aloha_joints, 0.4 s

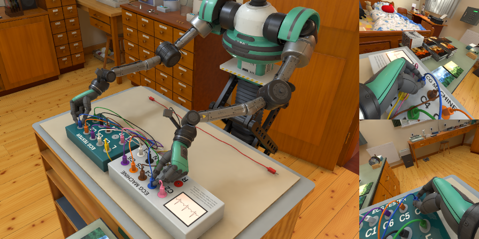R joints 50 18 -13 49 34 -36 48, 756 -271 905, 47 58 -67, 78 -62 1, 1, tips 18 35 124, 16 56 125, 7 45 63, -10 43 56, -22 42 51. L joints 59 14 -49 51 -4 -54 126, 767 184 914, 69 -31 -66, -40 -92 1, 0, tips 17 -36 124, 17 -57 125, 7 -45 63, -10 -43 56, -22 -42 50. Torso joints 286. Camera 1235 737 1613, -60 -58 -55, -70 71 2
[1.034, 0.241, -0.848, 0.894, -0.077, -0.936, 2.206, 0.00, 0.017, -0.036, 0.124, 0.017, -0.057, 0.125, 0.007, -0.045, 0.063, -0.010, -0.043, 0.056, -0.022, -0.042, 0.050, 0.872, 0.314, -0.231, 0.863, 0.587, -0.625, 0.834, 0.01, 0.018, 0.035, 0.124, 0.016, 0.056, 0.125, 0.007, 0.045, 0.063, -0.010, 0.043, 0.056, -0.022, 0.042, 0.051, 0.286]

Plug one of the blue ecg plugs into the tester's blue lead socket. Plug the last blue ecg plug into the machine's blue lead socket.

[1.058, 0.201, -0.852, 0.798, -0.076, -0.897, 2.203, 0.00, 0.020, -0.071, 0.106, 0.023, -0.024, 0.106, 0.007, -0.045, 0.063, -0.010, -0.043, 0.056, -0.022, -0.042, 0.050, 0.901, 0.295, -0.241, 0.790, 0.590, -0.606, 0.813, 0.00, 0.021, 0.071, 0.106, 0.023, 0.021, 0.105, 0.007, 0.045, 0.063, -0.010, 0.043, 0.056, -0.021, 0.041, 0.051, 0.285]
